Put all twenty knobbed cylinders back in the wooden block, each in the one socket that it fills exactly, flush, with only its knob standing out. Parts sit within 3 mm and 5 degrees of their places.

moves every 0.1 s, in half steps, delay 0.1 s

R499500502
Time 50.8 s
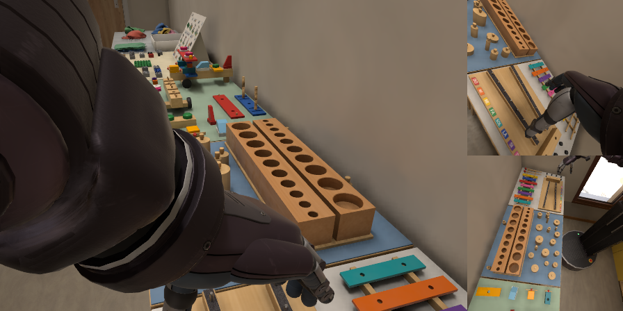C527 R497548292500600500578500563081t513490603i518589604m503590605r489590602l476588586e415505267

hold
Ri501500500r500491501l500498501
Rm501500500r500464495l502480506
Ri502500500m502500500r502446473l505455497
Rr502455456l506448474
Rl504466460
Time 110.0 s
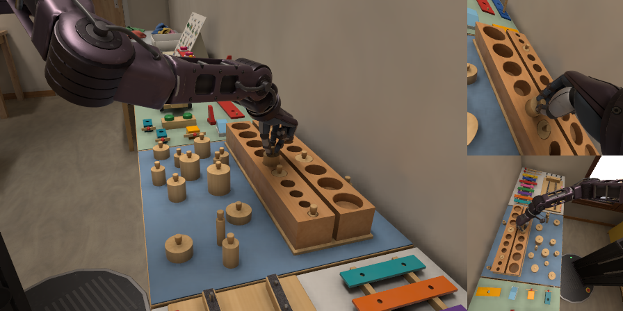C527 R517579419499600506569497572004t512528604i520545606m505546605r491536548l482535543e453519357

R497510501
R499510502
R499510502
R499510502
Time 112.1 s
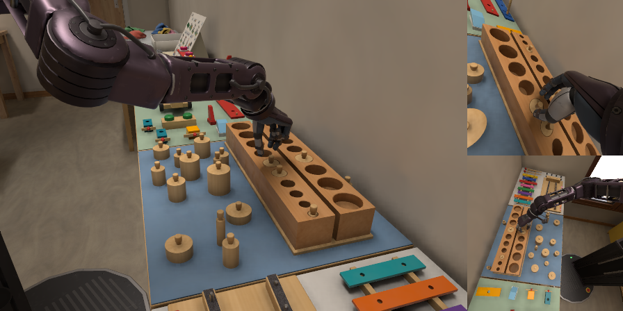C527 R513577419499600505568497573028t512519605i520560606m506560605r492534551l482533546e451518355

R398510498494502499500r500499502l500500501
R404516498494502499500r500500502l500500501
R428518500l501500501
R455518500497500501500l501500501
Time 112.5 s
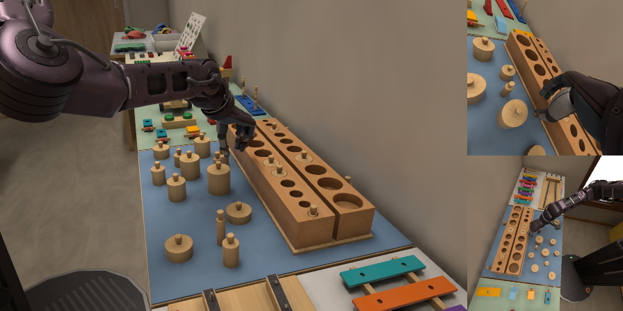C527 R494579418500600501569499572027t512520605i520559606m506559605r492533555l481533547e438522349

R479512501l500500501
Rl500500501
Rl500500502
hold
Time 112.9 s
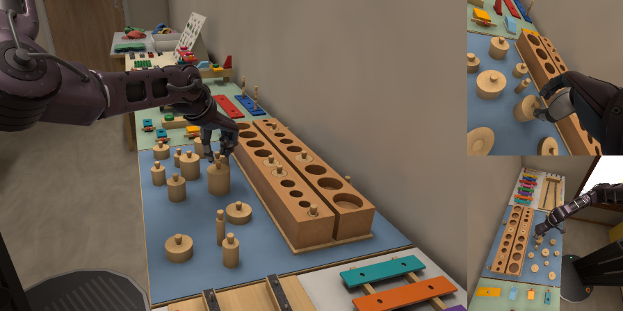C527 R488581418500600500569500572027t512520605i520559606m506559605r492534555l482533549e433523348

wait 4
R501500503
hold
hold
hold
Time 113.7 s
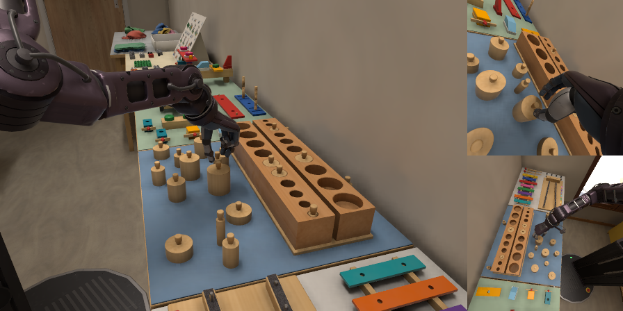C527 R488581418500600500569500572027t512520605i520559606m506559605r492534555l482533550e434523348

R499516502t500506500i500494500m500495500
R499530502
R499530502t500506500i500494500m500495500
R499520502t500506500i500494500m500495500
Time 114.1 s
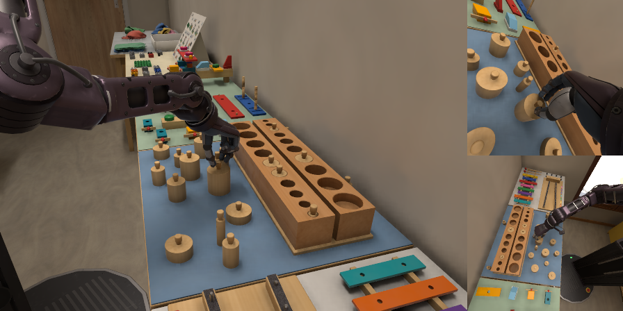C527 R488585418500600500569500572018t512524605i520554606m506555605r492534555l482533550e433524349

Rt500505500i500494500m500495500
Rt500505500i500494500m500495500
R499500502t500506500i500494500m500494500
Rt500501500i500498500m500494500
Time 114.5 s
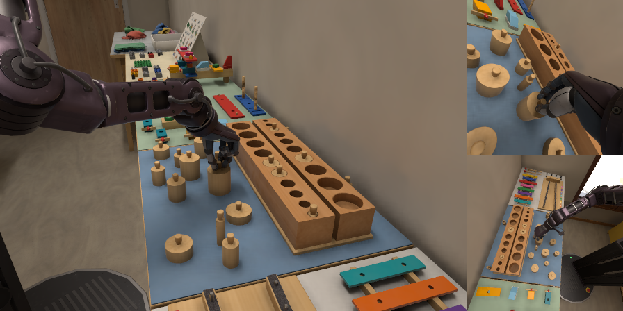C527 R488587418500600500569500572008t512529605i520549606m506550606r492534555l482533550e433526350

Rt500504499i499497499m500499499
Rt501509497i499495498m499498498r500500499l500500499
Rt502514495i498493497m499496497r500500497l500500498
Rt502515494m499494497l501500498
Rt501510497i499495498m500496498l501500498
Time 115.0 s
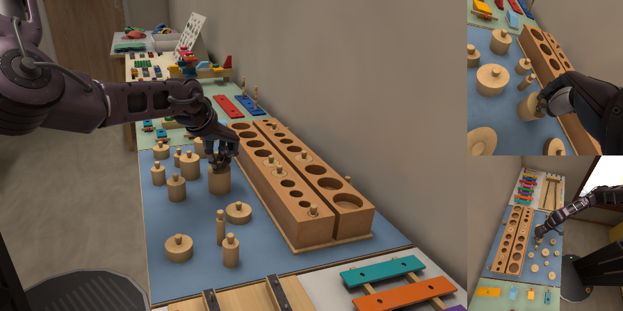C527 R488587418500600500569500572005t512530605i520547606m505548605r492534554l482533549e433526350

Rr500500498l501501498
Ri499494498r500500498
Rr500500498l500500498
R499496502
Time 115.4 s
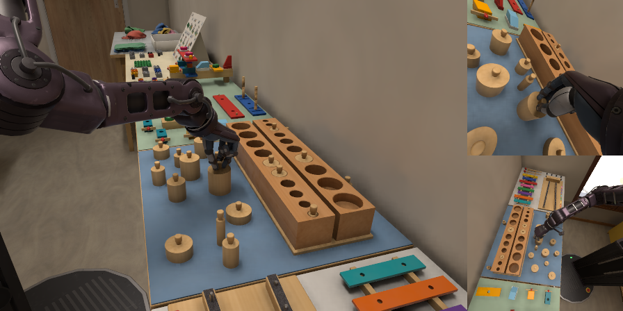C527 R488587418500600500569500572005t512530605i521547606m505548605r492534552l482534547e433526350

R500480504m500495498r500500498l500500498
R500458504
R502428510e512480486
R503406520t502511496r500501498l500501498
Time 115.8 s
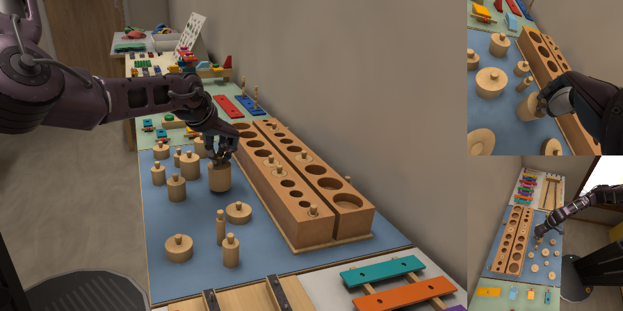C527 R488583418500600500569500572005t512530605i521547606m506548605r492534550l482534545e433524349

R507400539500498500500t502513496i498494498
R512408560500496500500t502514495i498493497m499494497
R519434582500496500500r500501499
R523460599500496500500
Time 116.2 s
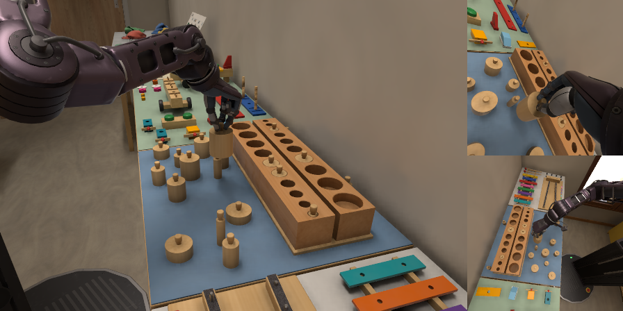C527 R489564425500600500568500573004t512531605i521547606m506549605r492535548l482535543e441521350

R525486609500496500500
R524504611500494500500
R524514611500494500500
R524520611500494500500
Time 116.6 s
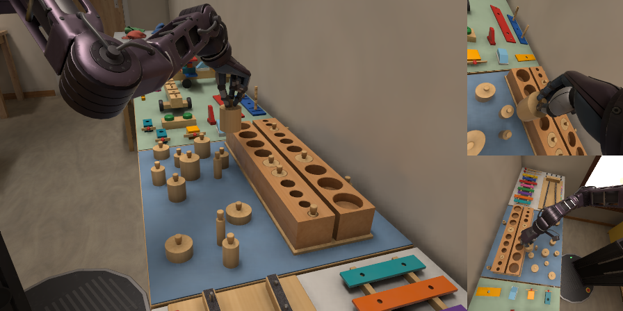C527 R494560446500600499566501575004t512531605i521546605m505548605r492535547l482535543e453527368

R524522607
R521524600501496498500
R515524577503496499500
R508522547
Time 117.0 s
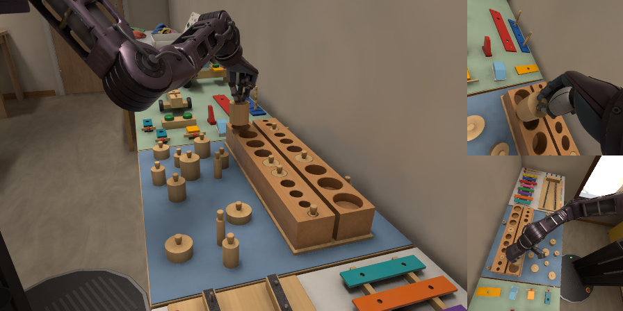C527 R500565468499600499564501577004t512531605i521546605m505548605r492535547l482535543e458532390

R503514520
R499504506501500498500
hold
hold
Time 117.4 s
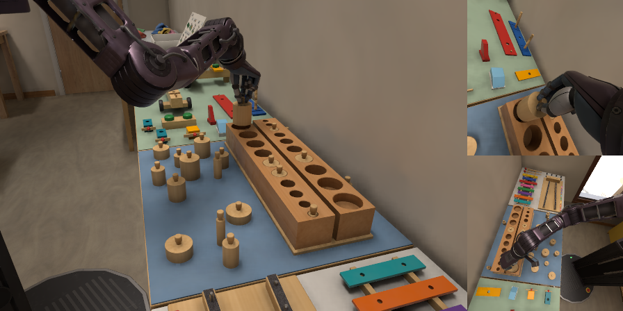C527 R501568474500600500563500578004t512531605i521546605m505548605r492535547l482535543e458533396

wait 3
R498498499
R496498498
hold
hold
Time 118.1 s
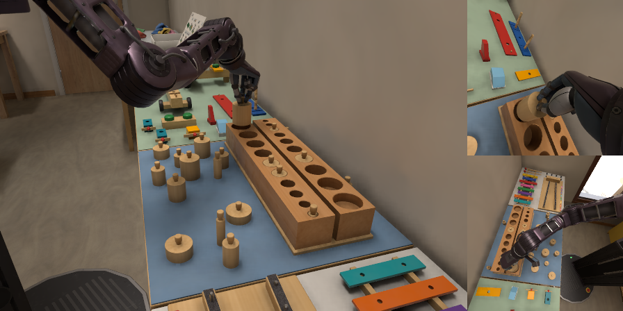C527 R501568474500600500563500578004t512531605i521546605m505548605r492535547l482535543e458533396

hold
R497502501501500498500
R494504499504500497500
R494508499504500497500
R496508500
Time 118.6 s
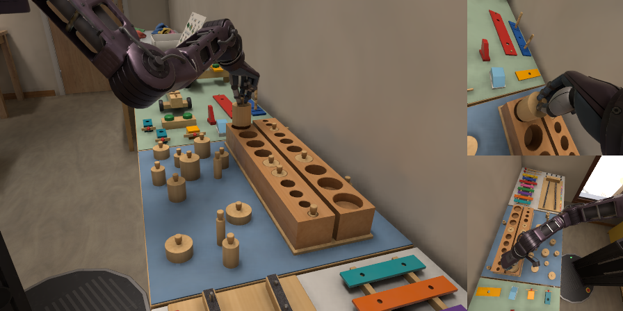C527 R500568474501600501563499578004t512531605i521546605m505548605r492535547l482535543e457533395

R497510501
R497512501
R497512501
R498510499
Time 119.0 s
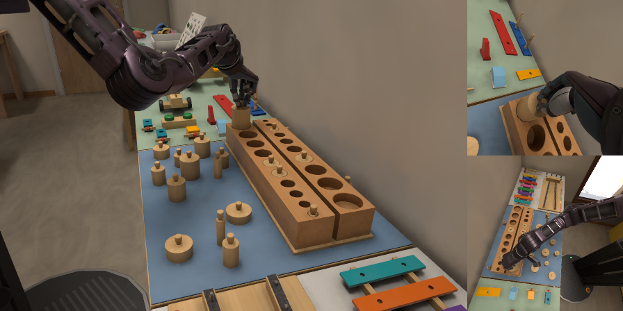C527 R500571474501600502563498578004t512531605i521546605m505548605r492535547l482535543e456534395

R498510499
R498510499
R497510501
R497510501
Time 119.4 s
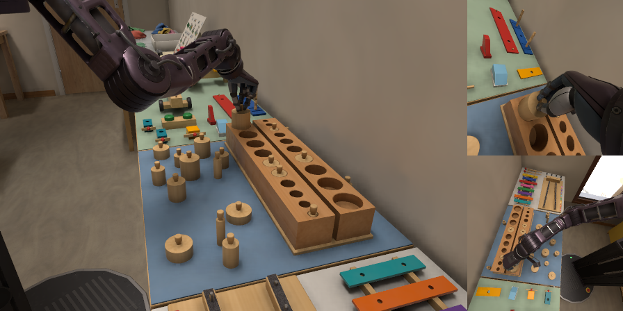C527 R500573474501600502563498578004t512531605i521546605m505548605r492535547l482535543e456535395

R497510501
R499510502
R499510502
R497508501
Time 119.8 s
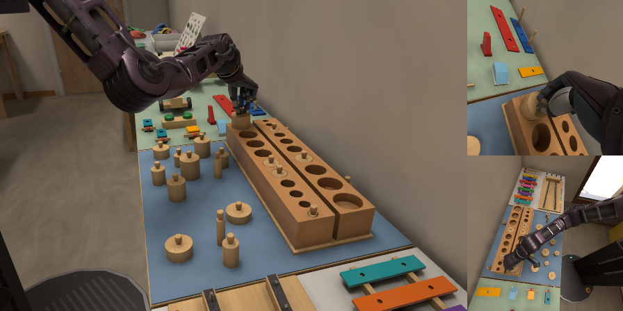C527 R500576474501600502563498578004t512531605i521546605m505548605r492535547l482535543e455535395

R497510501
R498510499
R498510499
R497510501
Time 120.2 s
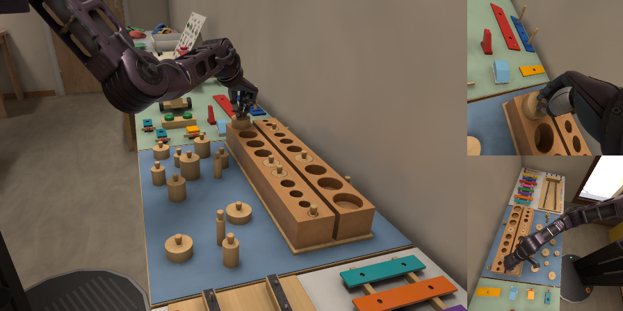C527 R500578474501600502563498578004t512531605i521546605m505548605r492535547l482535543e455536395

R497510501
R499510502
R500510500
R498510499
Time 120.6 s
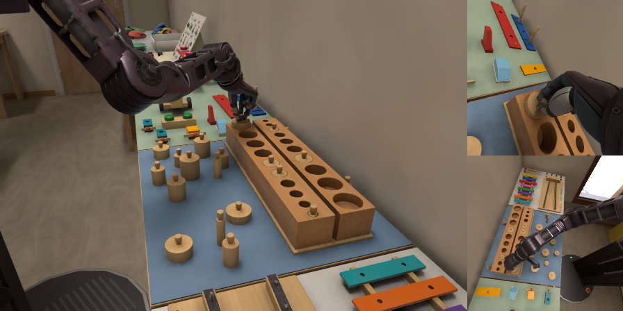C527 R500580474501600502563498578003t512531605i521546605m505548605r492535547l482535543e454536395

R498510499
R497510501
R497510501
R497510501
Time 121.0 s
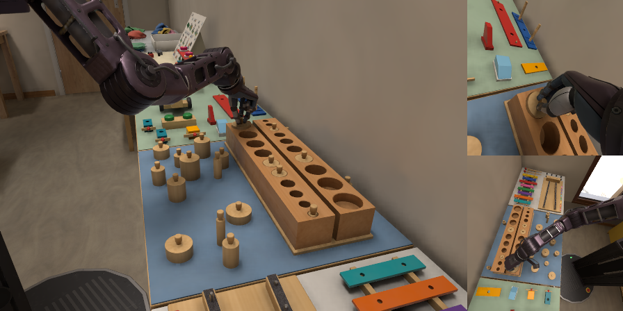C527 R500583474501600502563498578003t512531605i521546605m505548605r492535547l482535543e453536396

R497508501t501512496m500493497r499501500
hold
hold
R497500501500498500500t501507498i499496499m500496498
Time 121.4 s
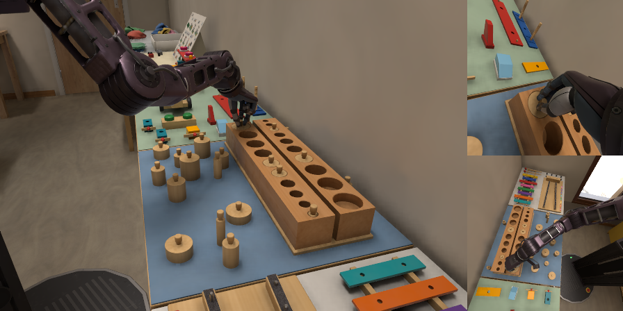C527 R500584474501600502563498578003t512531605i521546605m505548605r491536547l482535543e453537396

Rt500501500i500499500m500499500r501500500
R500498500500498500500t500498500i500502500m500502500
R500494500t500496500i500504500m500504500
R498480499t500491500i500510500m500509500r500499501l500500501
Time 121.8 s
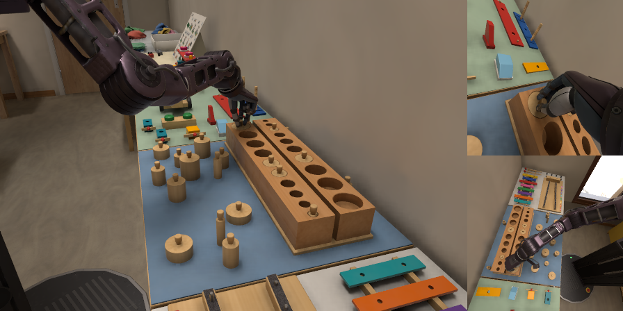C527 R500584474501600502562498579007t512529605i521548606m505550605r492536547l482535543e453536396

R496464500501498498500t501489499i499513499m500512499r500498504l500499503
R479464492500494500500t501492500i499509500m500507500r499499503
R457474483499488502500t500497500i499504500m500502500r500499505l501499504
R432488470497478501500l500500503
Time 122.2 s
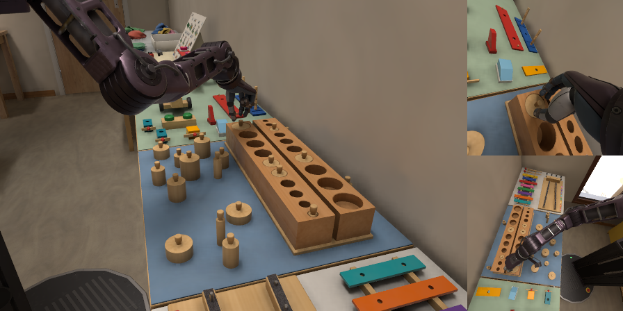C527 R498578473501600502559498580028t513519605i520560605m505560605r492534550l482534546e454536394

R414500461497472501500i500499500r500499504
R408512460497470501500r500500502
R413520463499472502500r500500502l500500501
R435528474499480502500l501499502
